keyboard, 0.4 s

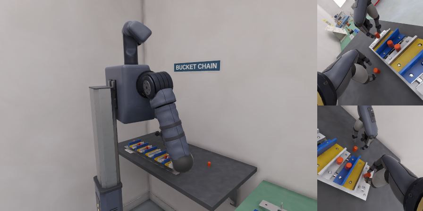R 106 544 1097, 1 100 1, 75 -2 66, 5, tips 15 31 124, 16 59 125, 6 45 63, -11 43 56, -22 42 51. L 128 562 1241, 2 100 -3, -45 3 89, 17, tips 15 -25 124, 16 -70 125, 6 -43 74, -10 -40 66, -21 -40 59. Base. Camera 617, 0 18 98, 100 2 0

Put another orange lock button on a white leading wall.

R> a1 f5 w2 x5 L> a1 f13 s1
